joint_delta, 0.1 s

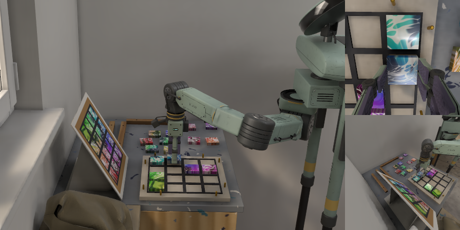R joints -61 104 81 115 74 92 -56, 659 10 48, 0 0 -100, 1 -100 0, 49. Torso joints 543. Base. Camera 707 1609 847, -2 -93 -37, -100 1 3

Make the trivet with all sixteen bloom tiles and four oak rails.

R500496507504508494498491 B500500500
